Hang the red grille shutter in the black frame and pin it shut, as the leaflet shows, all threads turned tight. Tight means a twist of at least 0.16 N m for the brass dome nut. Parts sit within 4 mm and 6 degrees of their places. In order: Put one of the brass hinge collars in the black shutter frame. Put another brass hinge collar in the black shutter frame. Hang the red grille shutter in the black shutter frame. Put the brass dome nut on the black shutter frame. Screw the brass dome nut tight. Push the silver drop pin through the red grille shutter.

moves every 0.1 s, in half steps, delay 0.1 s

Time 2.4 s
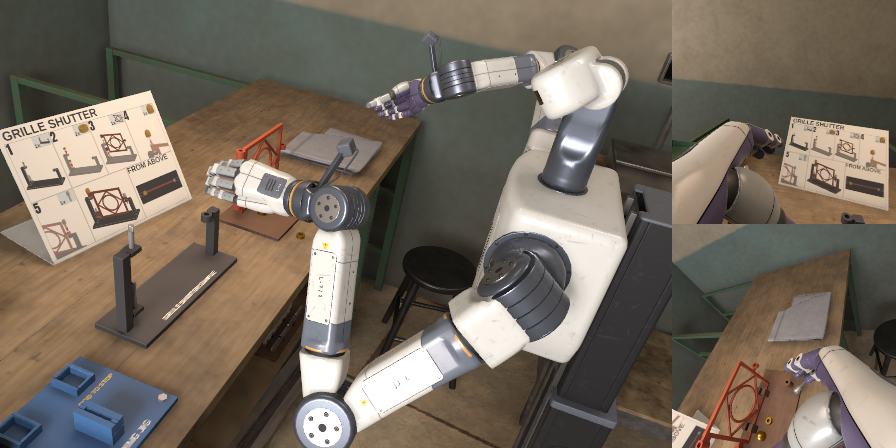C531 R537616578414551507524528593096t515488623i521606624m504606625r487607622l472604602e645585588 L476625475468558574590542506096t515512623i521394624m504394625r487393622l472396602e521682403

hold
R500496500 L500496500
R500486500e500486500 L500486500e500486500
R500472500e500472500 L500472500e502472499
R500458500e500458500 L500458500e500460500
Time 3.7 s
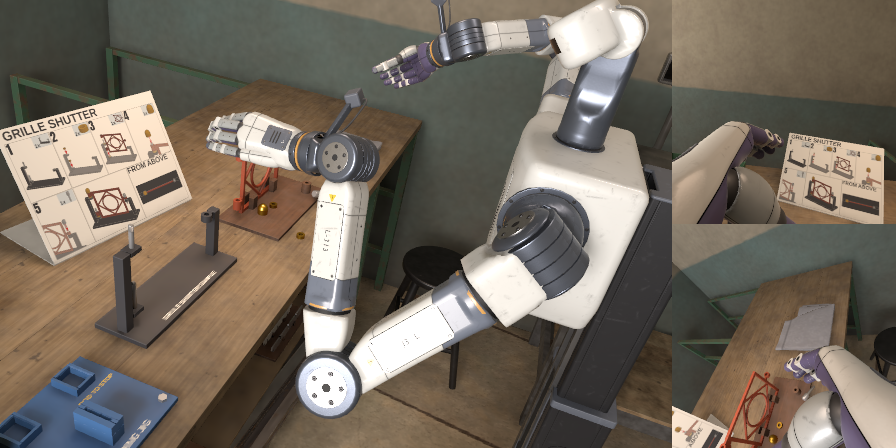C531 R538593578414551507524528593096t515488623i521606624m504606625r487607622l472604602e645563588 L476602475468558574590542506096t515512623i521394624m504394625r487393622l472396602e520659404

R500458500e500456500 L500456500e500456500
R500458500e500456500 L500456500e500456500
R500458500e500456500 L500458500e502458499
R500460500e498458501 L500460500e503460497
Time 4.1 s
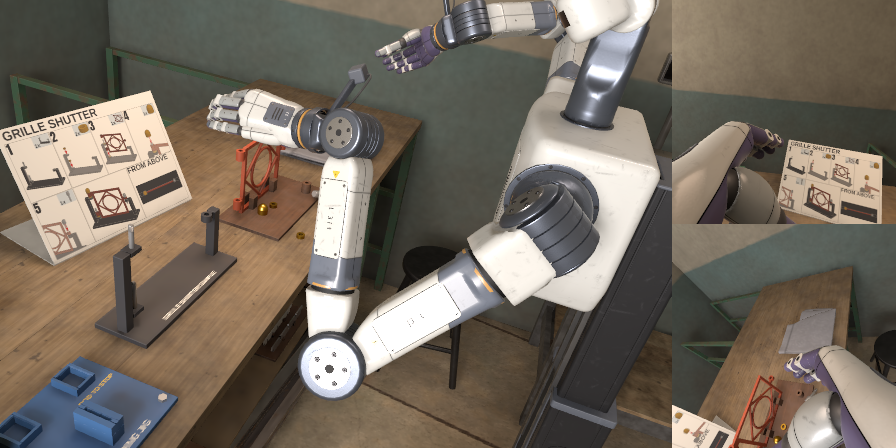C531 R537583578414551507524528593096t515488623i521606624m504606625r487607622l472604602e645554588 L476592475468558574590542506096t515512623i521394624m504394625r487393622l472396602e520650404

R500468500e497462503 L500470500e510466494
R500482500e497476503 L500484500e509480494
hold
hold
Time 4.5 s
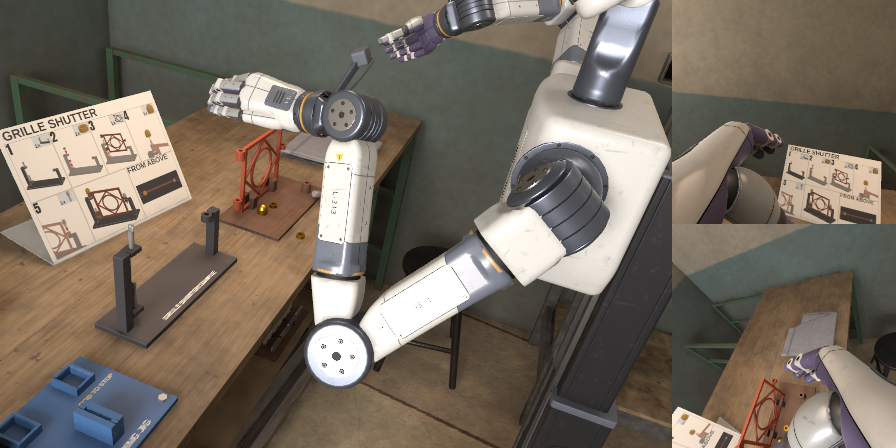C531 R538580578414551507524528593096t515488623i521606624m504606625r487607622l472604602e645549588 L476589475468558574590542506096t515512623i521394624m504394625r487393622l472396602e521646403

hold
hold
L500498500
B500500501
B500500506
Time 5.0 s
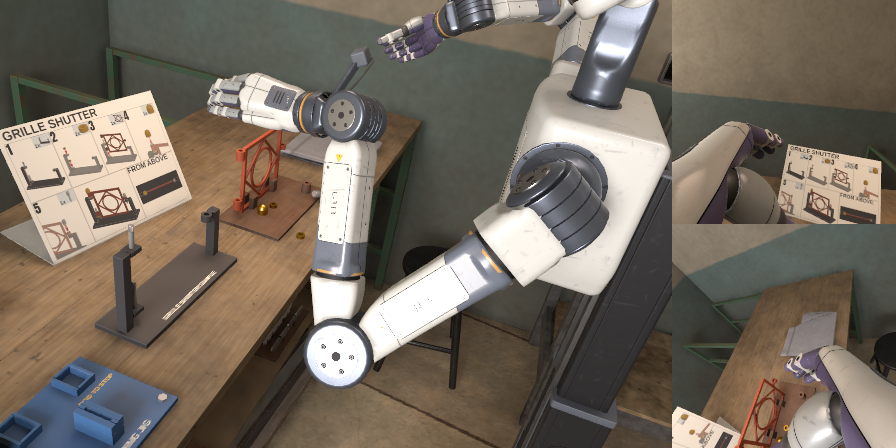C531 R537580578414551507524528593096t515488623i521606624m504606625r487607622l472604602e645549588 L476589475468558574590542506096t515512623i521394624m504394625r487393622l472396602e521646403

B500500516
B500500528
B500500539
B500500548
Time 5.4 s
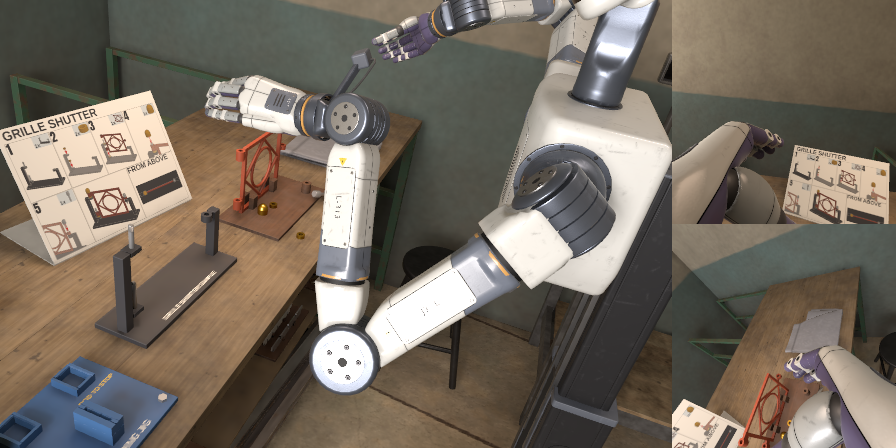C531 R531580574414551502519528594096t515488623i521606624m504606625r487607622l472604602e635549590 L476589468463558572590542511096t515512623i521394624m504394625r487393622l472396602e525646396

B500500557
B500500566
B500500572
B500500578
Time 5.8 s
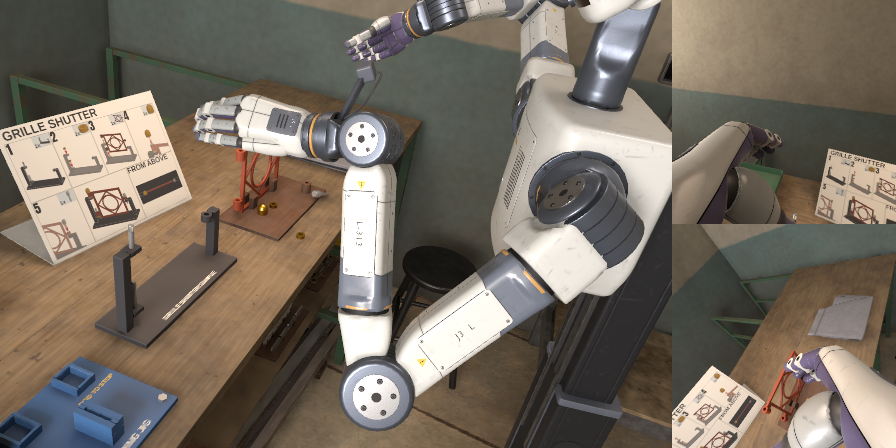C531 R512580557415551487503528596096t515488623i521606624m504606625r487607622l472604602e610549591 L476589443451558565587542527096t515512623i521394624m504394625r487393622l472396602e538646380

B500500581
B500500583
B500500583
B500500581
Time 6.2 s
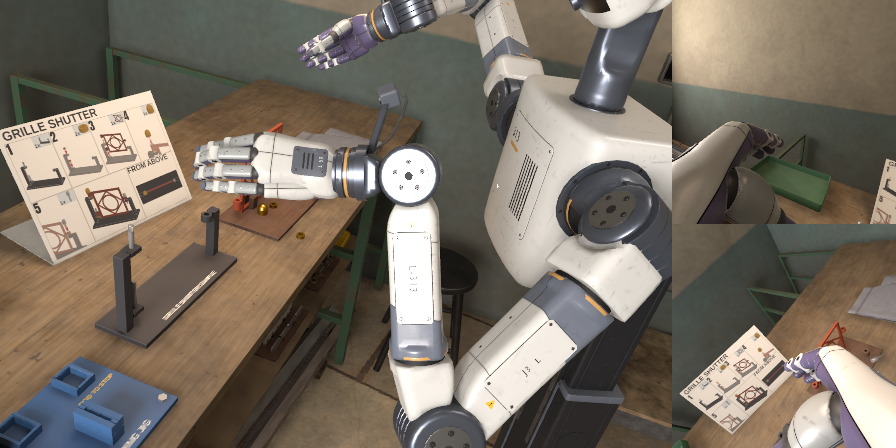C531 R491580530420551468480528594096t515488623i521606624m504606625r487607622l472604602e579549585 L482589410438558552578542546096t515512623i521394624m504394625r487393622l472396602e558646364

B500500579
B500500573
B500500568
B500500561
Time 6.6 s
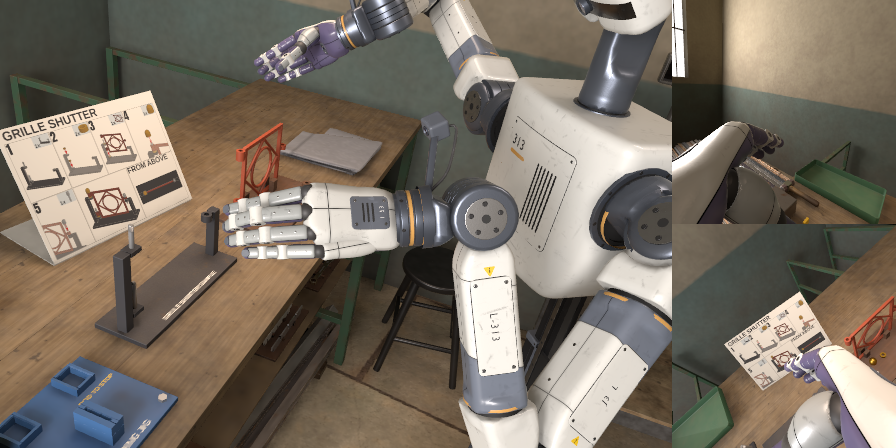C531 R478580500429551451460528587096t515488623i521606624m504606625r487607622l472604602e552549574 L496589382428558537566542562096t515512623i521394624m504394625r487393622l472396602e579646353

B500500553
B500500543
B500500533
B500500521
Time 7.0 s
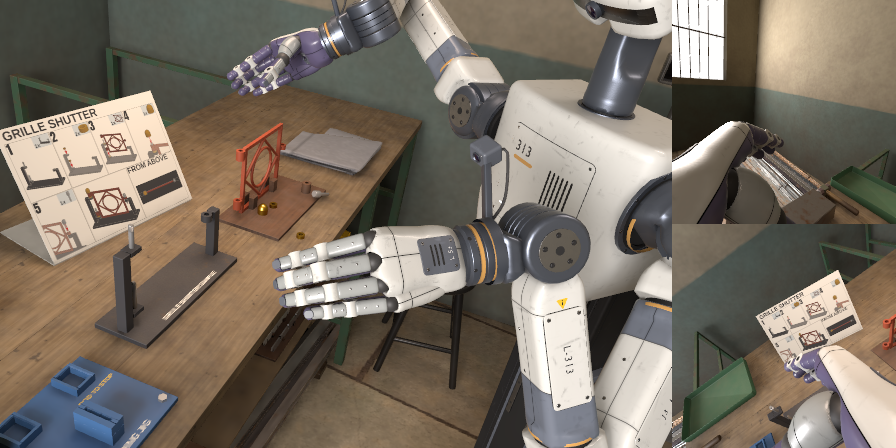C531 R473580479437551441447528580096t515488623i521606624m504606625r487607622l472604602e537549565 L508589365423558526556542571096t515512623i521394624m504394625r487393622l472396602e593646349

B500500510
hold
hold
hold
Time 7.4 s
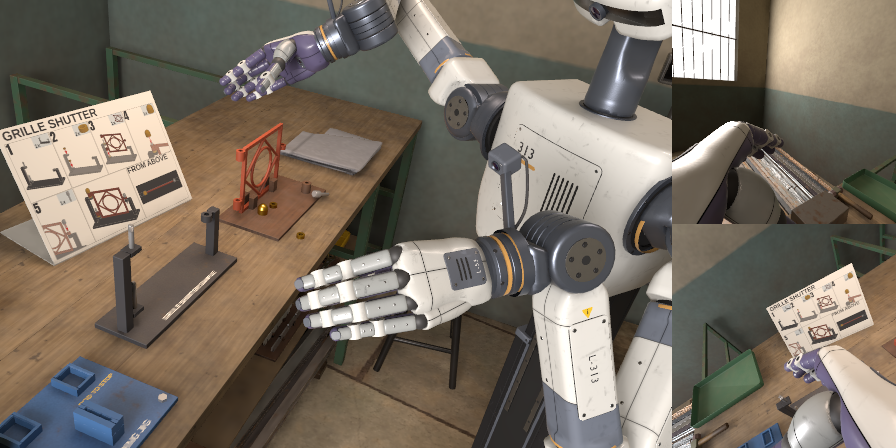C531 R472580475439551440445528579096t515488623i521606624m504606625r487607622l472604602e535549563 L511589362422558524554542573096t515512623i521394624m504394625r487393622l472396602e595646349

hold
hold
hold
R500504496495500498500
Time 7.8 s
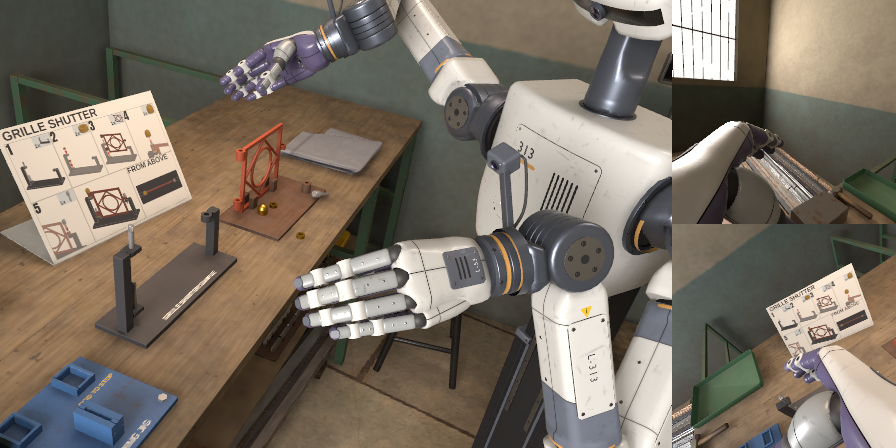C531 R472580475439551440445528579096t515488623i521606624m504606625r487607622l472604602e535549563 L511589362422558524554542573096t515512623i521394624m504394625r487393622l472396602e595646349

R503512486486498491500
R507520474472498483500
R511528463459498473500
R518532452448500465500
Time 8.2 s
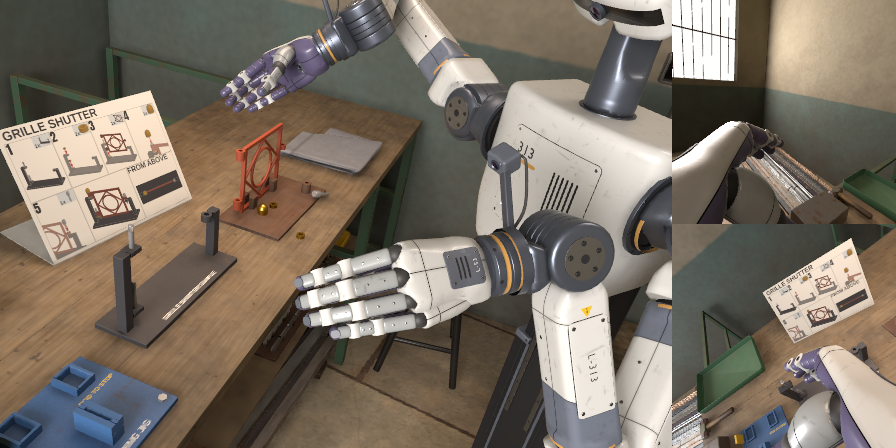C531 R474583470445546430449548572096t515488623i521606624m504606625r487607622l472604602e533553564 L511589362422558524554542573096t515512623i521394624m504394625r487393622l472396602e595646349

R523530444436502456500
R527524438423504446500
R528512435410508434500e483582517
R528496440401514423500e485594517
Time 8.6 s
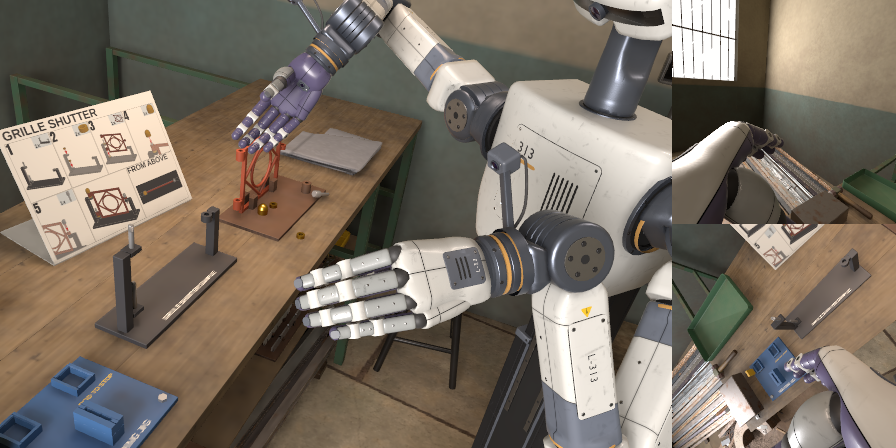C531 R480587457455522414477591535096t515488623i521606624m504606625r487607622l472604602e529564566 L511589362422558524554542573096t515512623i521394624m504394625r487393622l472396602e595646349

R521478449393522413500e494598517
R510458464387526403500
R493442488384530395500
R471430518378532387500e529606519
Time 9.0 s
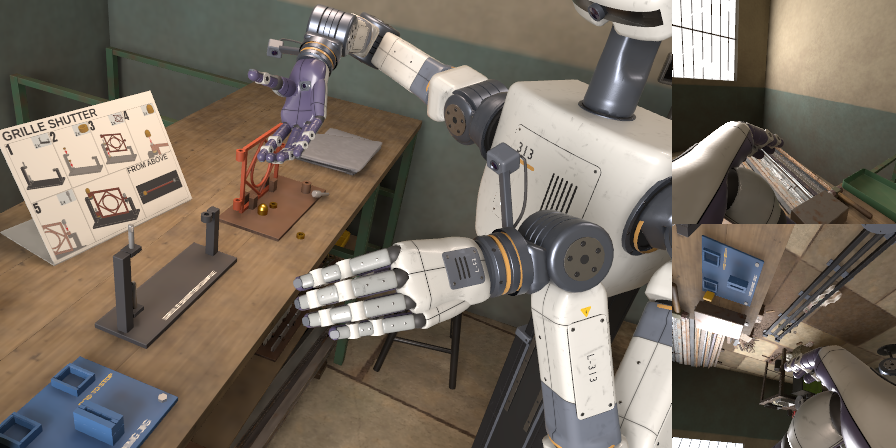C531 R481579450441488420539583459096t515488623i521606624m504606625r487607622l472604602e530583570 L511589362422558524554542573096t515512623i521394624m504394625r487393622l472396602e595646349

R444428554373536380500e544604519
R417438595370538377500e556600517
R402454635367538380500e568594514
R392482673362540384500
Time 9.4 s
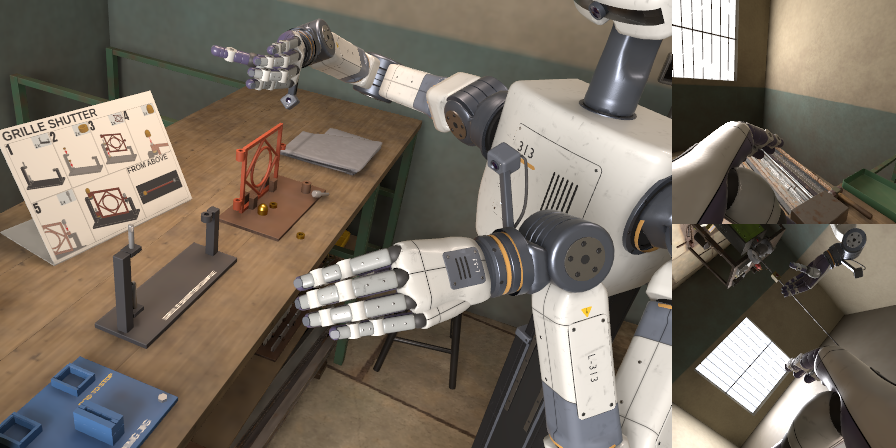C531 R465566468413493451549474417096t515488623i521606624m504606625r487607622l472604602e540603573 L511589362422558524554542573096t515512623i521394624m504394625r487393622l472396602e595646349

R393512709360542389500
R406544737360546400500
R429576753362550412500e603554505
R460602759366556426500e604540502
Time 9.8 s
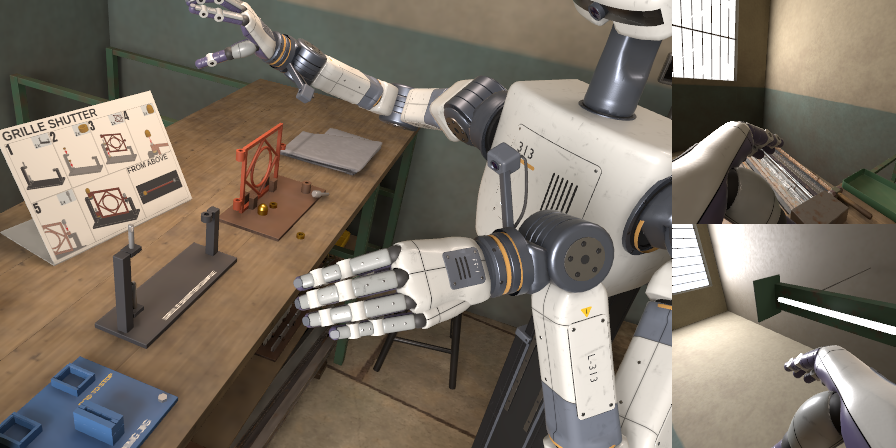C531 R446575514407524472481404481096t515488623i521606624m504606625r487607622l472604602e559616575 L511589362422558524554542573096t515512623i521394624m504394625r487393622l472396602e595646349

R494620758373560438500e605530500
R528626740383562449500e599520496
R556626719396564459500e594510493
R576620694408564467500e587504492
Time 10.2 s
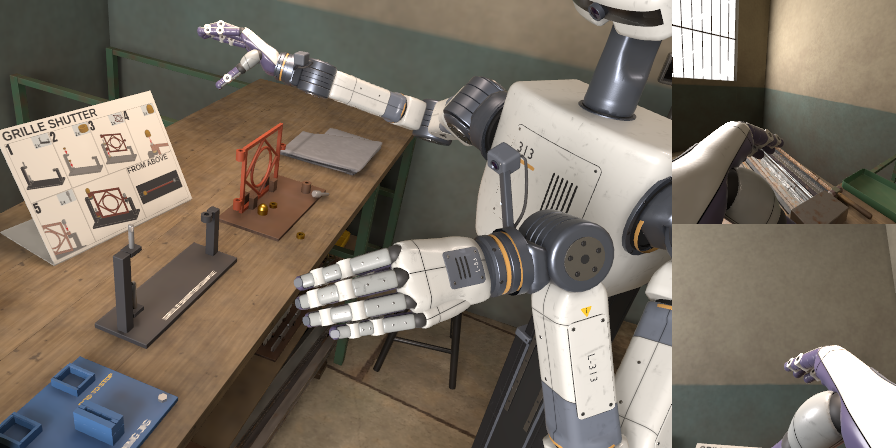C531 R450600564410540483460439568096t515488623i521606624m504606625r487607622l472604602e580621574 L511589362422558524554542573096t515512623i521394624m504394625r487393622l472396602e595646349

R588610665421560475500e578498491
R593596638433556481500e567494491
R587576606447548486500e555492491
R574558579460538490500e542492492
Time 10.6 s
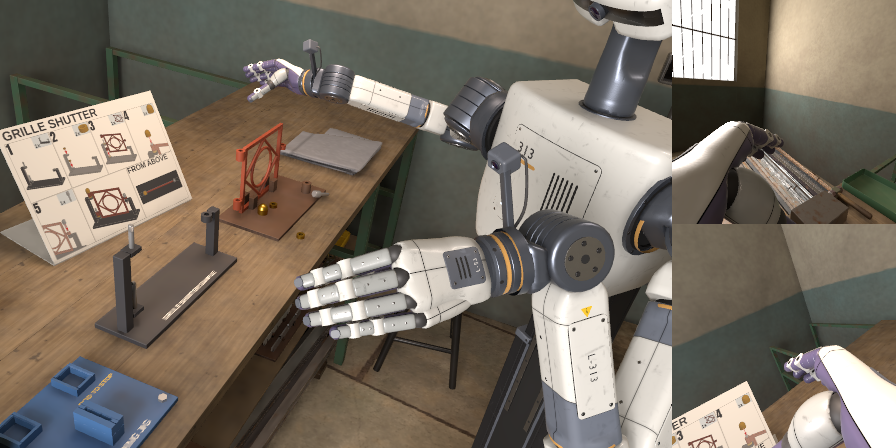C531 R468621593412547495487486598096t515488623i521606624m504606625r487607622l472604602e595620572 L511589362422558524554542573096t515512623i521394624m504394625r487393622l472396602e595646349

R555540554471528492500e530492495
R534524532483518494500e516494498
R516510513e504498499
Re502500499
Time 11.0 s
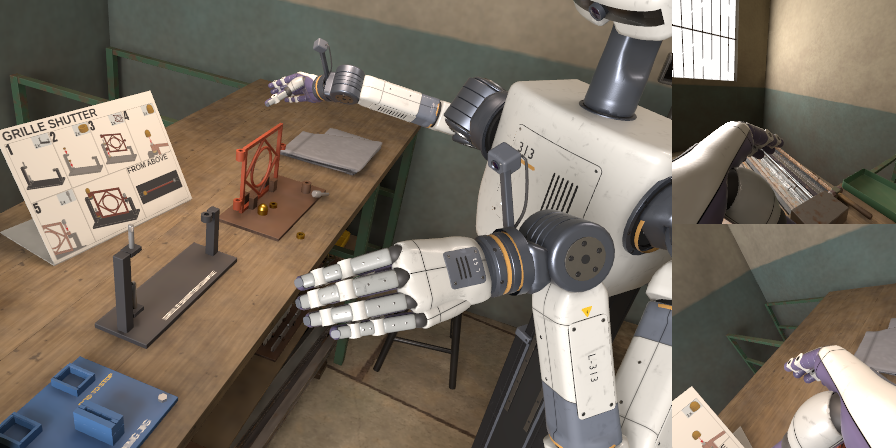C531 R476626601413550501501500600096t515488623i521606624m504606625r487607622l472604602e599619571 L511589362422558524554542573096t515512623i521394624m504394625r487393622l472396602e595646349

hold
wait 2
Ri498500500m500487500r500495501
Ri496500500m500461491r500472499l501485506
Ri495500500m501444468r501440477l505454502
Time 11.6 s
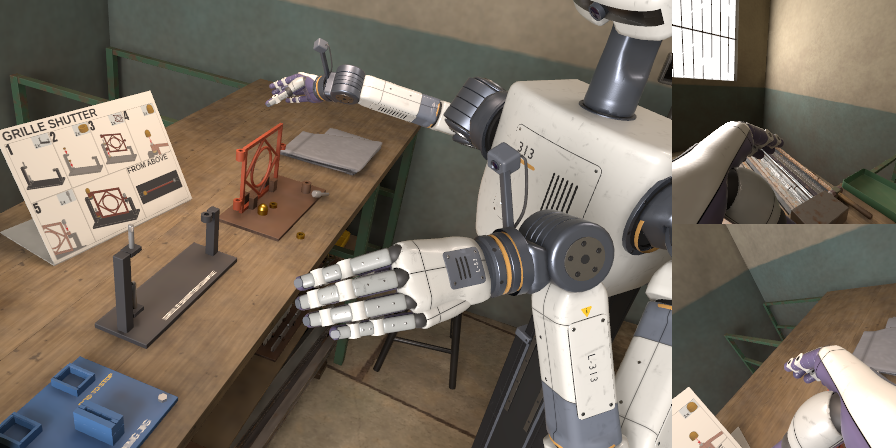C531 R476626601413550501501500600096t515488623i520606624m504598625r488603622l472604603e599619571 L511589362422558524554542573096t515512623i521394624m504394625r487393622l472396602e595646349

Rm502455454r502442452l507437477
Ri498500500m502478461r505468448l506454454
Rr502493469l503484460
Rr500500493l501499482
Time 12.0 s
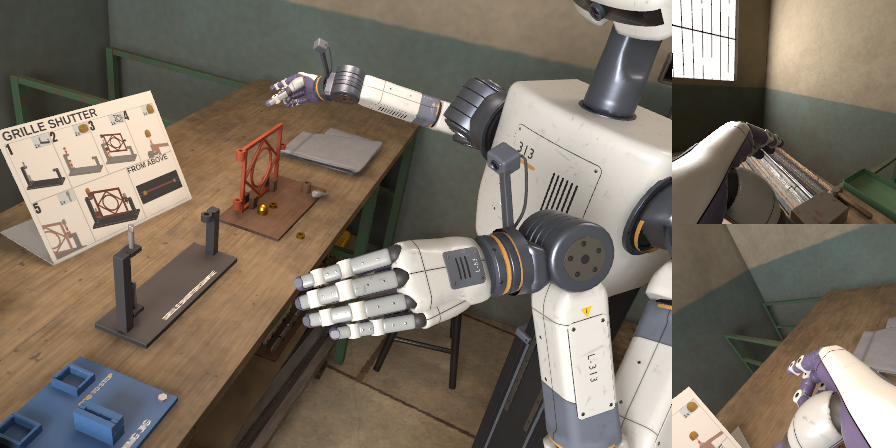C531 R476626601413550501501500600071t515488623i516605624m506544578r490540572l478537572e599619571 L511589362422558524554542573096t515512623i521394624m504394625r487393622l472396602e595646349

Rm500500498r500500498l500502495
R503508501499500498500t500509501i500491501r500501498l501500496
R507530502500498494500t500512502i500489502e505518490
R511554502502494489500t500513501i500487500r500500499e508538477
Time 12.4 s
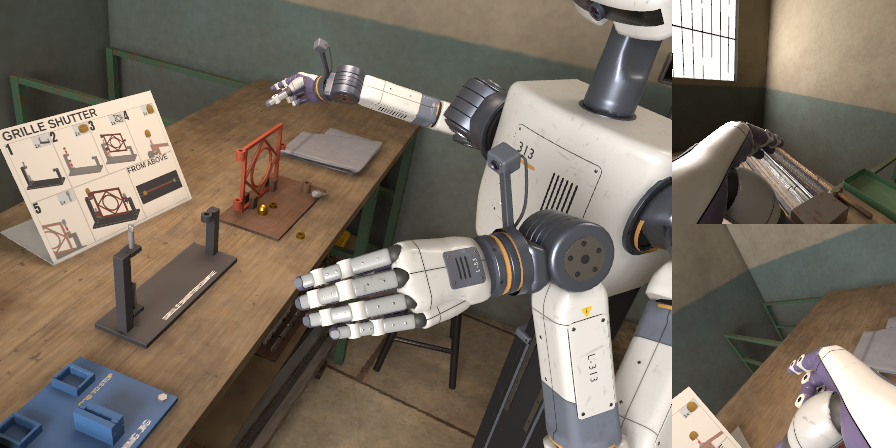C531 R477628601414551501501500600063t515493624i515599625m506544574r490540567l479539561e599621571 L511589362422558524554542573096t515512623i521394624m504394625r487393622l472396602e595646349

R516576502502488482500t500510496i500487491e509552468
R520592501502484478500t500510491i500488487e510556464
R520598501503482475500t500512483i500489484e505556464
R520600501504482473500t501509486i501490490e504542471
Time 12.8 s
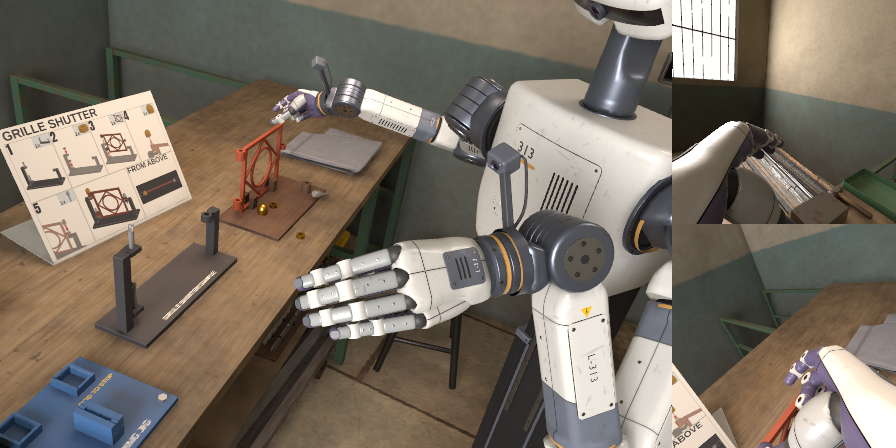C531 R480644601422562494492499600039t516508619i516582615m506544574r490540566l479539560e601632564 L511589362422558524554542573096t515512623i521394624m504394625r487393622l472396602e595646349

R520598501506482472500t501511491i501497496e503522481
R522598500506482472500t500504497i500497499e501514487
R522600500504482473500t500503499i500498500
R521600498504484473500i500498499
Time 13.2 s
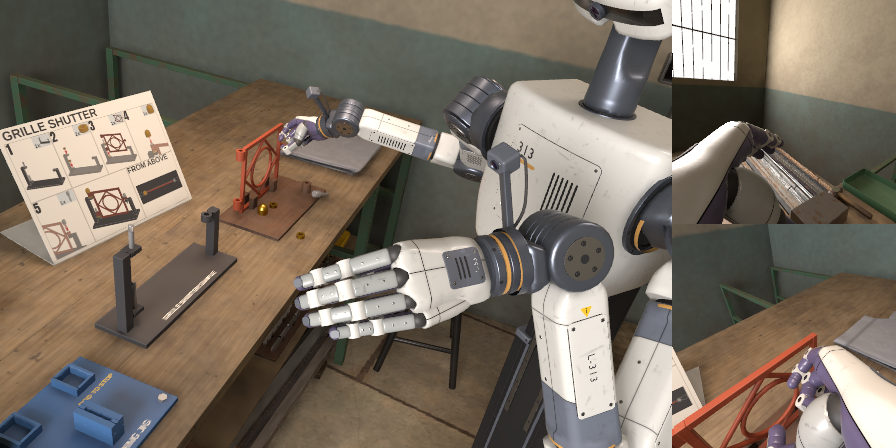C531 R485665601436576488479498598025t516519607i516575608m506544574r490540566l479539560e601635561 L511589362422558524554542573096t515512623i521394624m504394625r487393622l472396602e595646349

R520600501505484474500t500505498i501494498m500500498r500500498l500501498
R515594500505486479500t500500499i500499500m500500499r500500499l500501500
R506586498503492486500t500503499i500496499m500500499r500500499l500500499
R496568495502496493500t500499501i499502501m500500501r500500501l500499501e483518494
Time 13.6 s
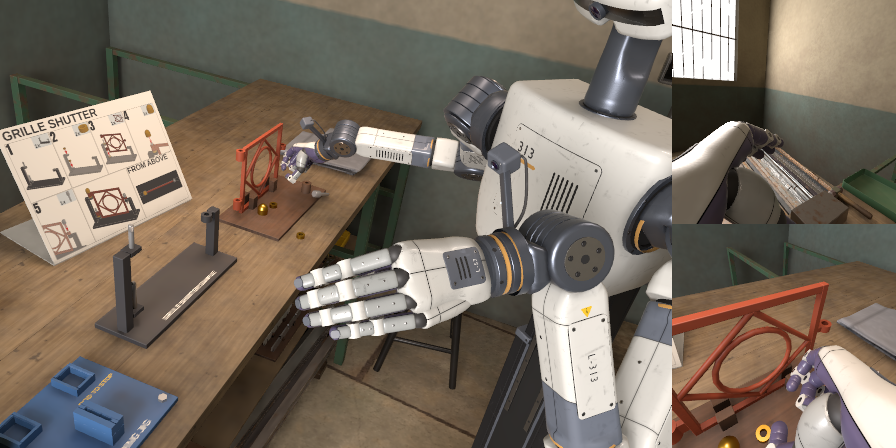C531 R489685601451586484468500595021t516521606i517571607m506544573r490540565l479540559e600636561 L511589362422558524554542573096t515512623i521394624m504394625r487393622l472396602e595646349

R491550493t500500501i500502501e483516494
R490528495l500500501
R495514498
R498504501
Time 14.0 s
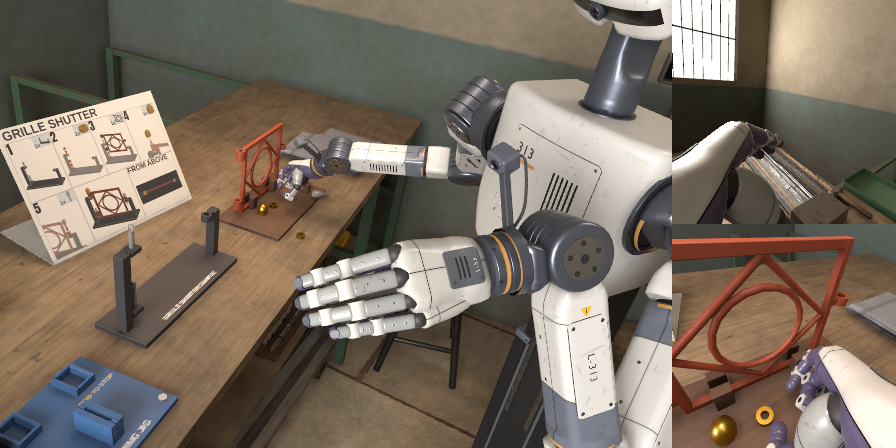C531 R487695600453587484467500594021t516521606i517572608m506544574r490540566l479539560e597638560 L511589362422558524554542573096t515512623i521394624m504394625r487393622l472396602e595646349

R500500500
hold
hold
R494514496
R486532492
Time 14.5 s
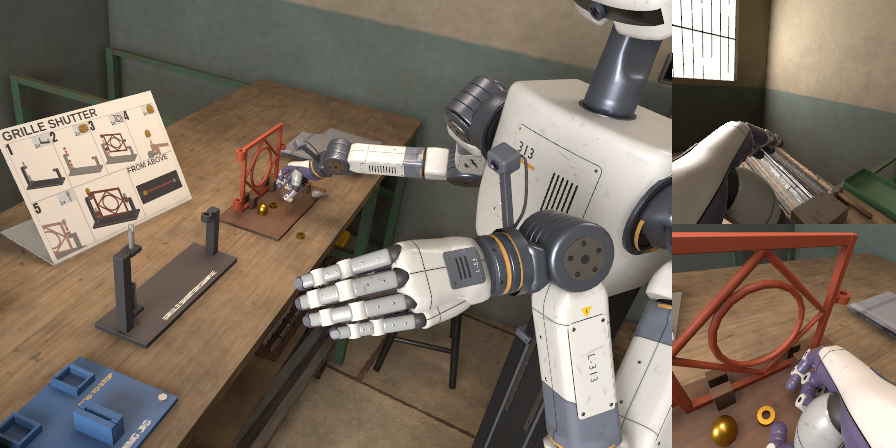C531 R487696600453587484467500595022t516521607i517573608m506544574r490540566l478539560e596639560 L511589362422558524554542573096t515512623i521394624m504394625r487393622l472396602e595646349

R482540492
R483538494
R485532495
R490526495
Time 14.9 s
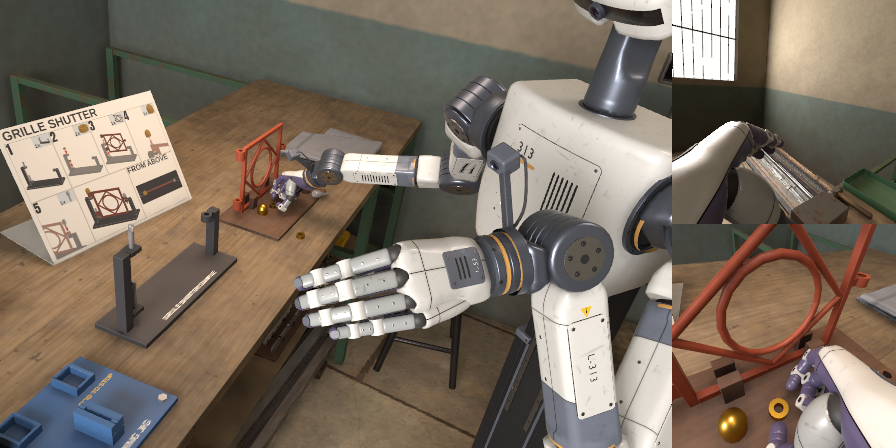C531 R484703598453587484467500595022t516521607i517573608m506544574r490540566l478539560e592643557 L511589362422558524554542573096t515512623i521394624m504394625r487393622l472396602e595646349

R494516496
R497508499
hold
Rt501503500i500497500
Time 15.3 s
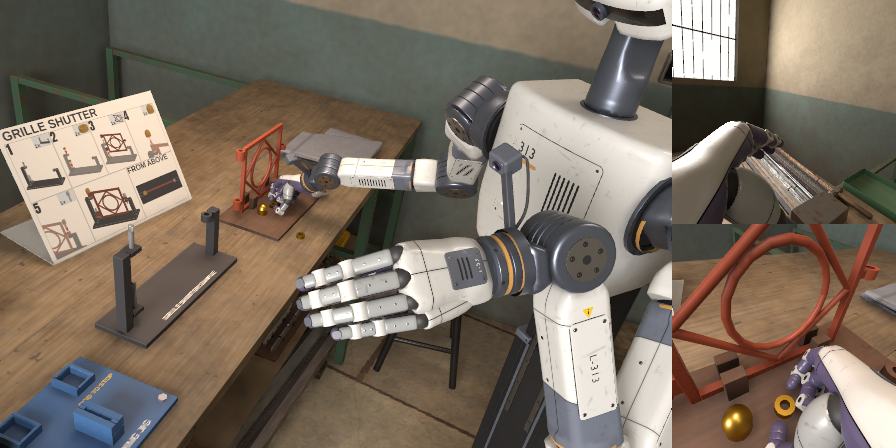C531 R483705598453587484467500595021t517522606i517573607m506544574r490540566l478539560e590644557 L511589362422558524554542573096t515512623i521394624m504394625r487393622l472396602e595646349

Rt500504500i500495500
hold
Rt500503501i500496501
Ri501496501
Rt500502501i501495501
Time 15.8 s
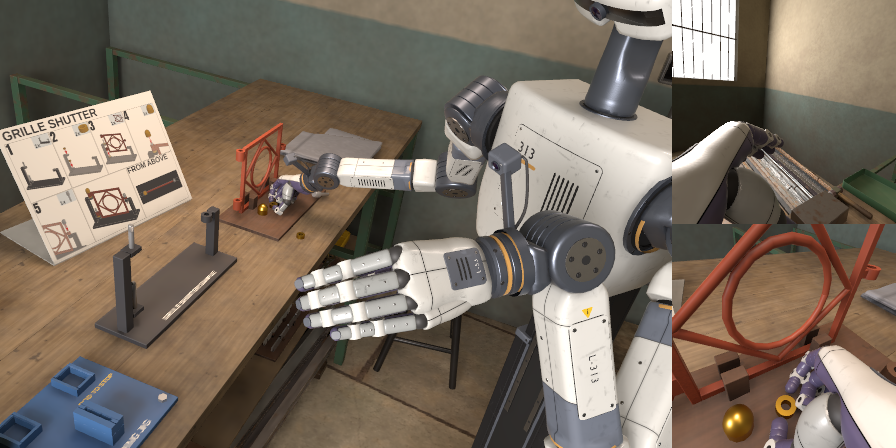C531 R483705598453587484467500595015t518525606i517567608m506544574r490540566l478539560e590644557 L511589362422558524554542573096t515512623i521394624m504394625r487393622l472396602e595646349

Rt500503500i501495500
Rt499504500i500495500
Ri500495500
Rt499500500i499500500
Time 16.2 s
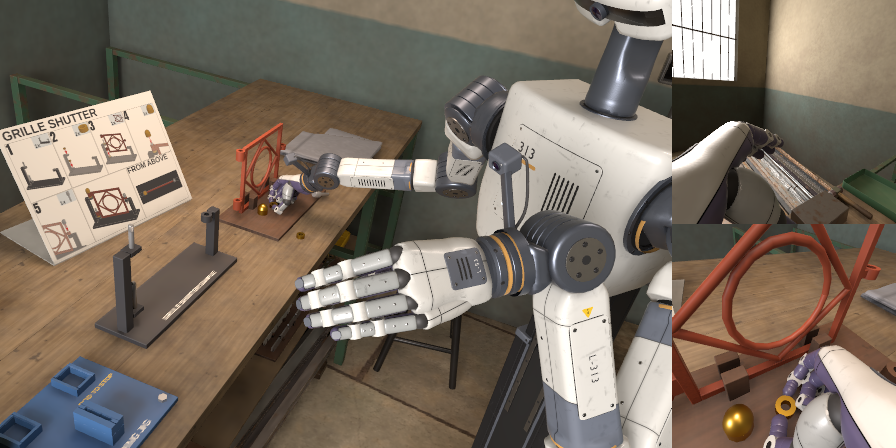C531 R482705598453587484467500595010t518528606i518562608m506544574r490540566l478539560e590644557 L511589362422558524554542573096t515512623i521394624m504394625r487393622l472396602e595646349

Rt499501499i500498499r500500499l500500499
Rt500504498i501496497m500500497r500500497l501500497
Rt500505498i501494497
Rm500500497r500500497l501501497
Ri501494498m500500497r500500497l501500497
Rm500500497r500500497l500500498
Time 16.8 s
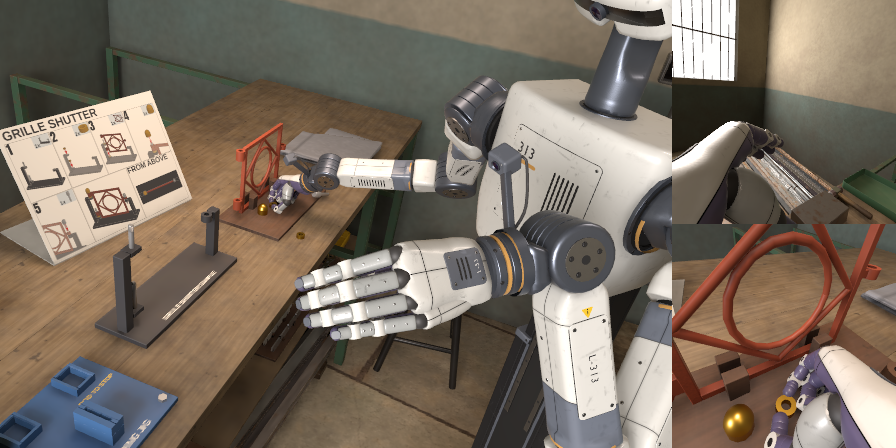C531 R482705598453587484467500594008t518530606i518562607m506544571r490540562l479540556e590644556 L511589362422558524554542573096t515512623i521394624m504394625r487393622l472396602e595646349

Rm500500497r500500497l500500498
hold
R503498501m500500497r500501497l500501498
R505480502
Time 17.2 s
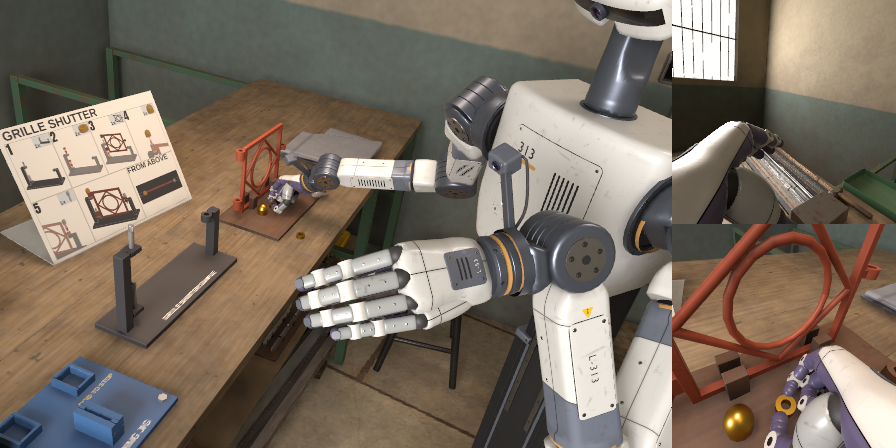C531 R483705598453587484467500595008t519530606i518562608m506544566r491540558l479540553e590644556 L511589362422558524554542573096t515512623i521394624m504394625r487393622l472396602e595646349

R509462494500498500500t499502499i501494498m500500497l500501498
R511456472500496500500t499499499i501496498m500501498r499501499e529482508
R512464444500492500500i500497498m500501499r499502500l500501500e533490498
R511474414500488500500m500500501l500500501e537502485
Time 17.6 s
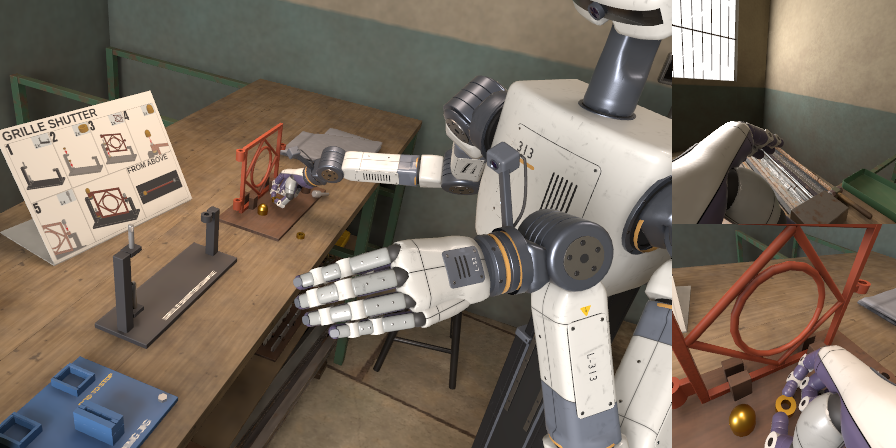C531 R485697592453587483465500594009t518529606i518562607m506544564r490542557l478541552e596642557 L511589362422558524554542573096t515512623i521394624m504394625r487393622l472396602e595646349

R510482395500484500500m500500502r500500501e538510477
R512486388500484500500t500502499i501497499e535512474
R509484387498484501500e528510474
R506484388498482501500t500503499i501496498m500500499r500501499l500500499e521512477
